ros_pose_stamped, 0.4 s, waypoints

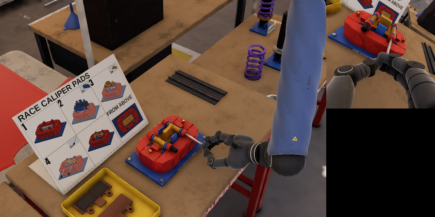R 677 28 82, 86 6 -51, 28 -89 37, 0, tips 0 -8 175, 15 3 175, -15 20 178. Base. Camera 220 689 1000, 52 -52 -68, -72 -69 -2
pose: {position: {x: 0.6772, y: 0.0281, z: 0.0820}, orientation: {x: 0.841, y: 0.221, z: 0.486, w: 0.090}}
gripper: {position: 0.0000}
thumb: {thumb_x: 0.0000, thumb_y: -0.0079, thumb_z: 0.1750}
index: {index_x: 0.0152, index_y: 0.0028, index_z: 0.1745}
middle: {middle_x: -0.0152, middle_y: 0.0201, middle_z: 0.1783}
base: {forward: 0.0000, left: 0.0000, turn_left: 0.000}

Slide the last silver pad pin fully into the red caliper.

pose: {position: {x: 0.6834, y: 0.0284, z: 0.0907}, orientation: {x: 0.841, y: 0.221, z: 0.486, w: 0.089}}
thumb: {thumb_x: 0.0000, thumb_y: 0.0004, thumb_z: 0.1719}
index: {index_x: 0.0152, index_y: 0.0016, index_z: 0.1744}
middle: {middle_x: -0.0152, middle_y: 0.0071, middle_z: 0.1743}
base: {forward: -0.0001, left: -0.0001, turn_left: 0.000}
